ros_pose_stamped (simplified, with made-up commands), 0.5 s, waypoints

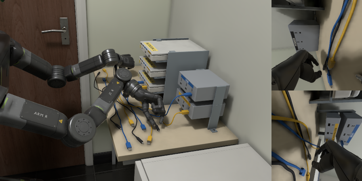R 654 -154 33, 0 -79 -61, 99 -7 9, 7, tips 15 31 124, 15 63 125, 7 44 75, -10 40 66, -21 39 59. L 668 395 34, 9 78 -62, -99 3 -9, 9, tips 15 -30 124, 15 -64 126, 6 -43 74, -10 -40 66, -21 -39 60. Base. Camera 330 -893 576, 27 85 -46, 96 -28 4
right_pose: {position: {x: 0.6541, y: -0.1542, z: 0.0332}, orientation: {x: 0.670, y: 0.598, z: -0.293, w: 0.329}}
right_gripper: {position: 0.0074}
right_thumb: {thumb_x: 0.0151, thumb_y: 0.0308, thumb_z: 0.1241}
right_index: {index_x: 0.0154, index_y: 0.0627, index_z: 0.1252}
right_middle: {middle_x: 0.0065, middle_y: 0.0436, middle_z: 0.0747}
right_ring: {ring_x: -0.0096, ring_y: 0.0401, ring_z: 0.0661}
right_little: {little_x: -0.0208, little_y: 0.0389, little_z: 0.0594}
left_pose: {position: {x: 0.6676, y: 0.3947, z: 0.0340}, orientation: {x: -0.639, y: 0.632, z: 0.273, w: 0.343}}
left_gripper: {position: 0.0089}
left_thumb: {thumb_x: 0.0147, thumb_y: -0.0299, thumb_z: 0.1241}
left_index: {index_x: 0.0150, index_y: -0.0642, index_z: 0.1257}
left_middle: {middle_x: 0.0063, middle_y: -0.0435, middle_z: 0.0741}
left_ring: {ring_x: -0.0096, ring_y: -0.0402, ring_z: 0.0664}
left_little: {little_x: -0.0215, little_y: -0.0388, little_z: 0.0596}
base: {forward: 0.0000, left: 0.0000, turn_left: 0.000}

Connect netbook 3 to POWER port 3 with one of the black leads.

right_pose: {position: {x: 0.6569, y: -0.1552, z: 0.0055}, orientation: {x: 0.671, y: 0.597, z: -0.292, w: 0.330}}
right_gripper: {position: 0.0076}
right_thumb: {thumb_x: 0.0144, thumb_y: 0.0311, thumb_z: 0.1240}
right_index: {index_x: 0.0149, index_y: 0.0626, index_z: 0.1253}
right_middle: {middle_x: 0.0056, middle_y: 0.0434, middle_z: 0.0738}
right_ring: {ring_x: -0.0097, ring_y: 0.0402, ring_z: 0.0666}
right_little: {little_x: -0.0206, little_y: 0.0389, little_z: 0.0594}
left_pose: {position: {x: 0.6667, y: 0.3941, z: 0.0027}, orientation: {x: -0.639, y: 0.632, z: 0.273, w: 0.343}}
left_gripper: {position: 0.0088}
left_thumb: {thumb_x: 0.0148, thumb_y: -0.0297, thumb_z: 0.1242}
left_index: {index_x: 0.0152, index_y: -0.0644, index_z: 0.1249}
left_middle: {middle_x: 0.0066, middle_y: -0.0434, middle_z: 0.0745}
left_ring: {ring_x: -0.0096, ring_y: -0.0403, ring_z: 0.0666}
left_little: {little_x: -0.0213, little_y: -0.0392, little_z: 0.0592}
base: {forward: 0.0001, left: 0.0000, turn_left: 0.000}
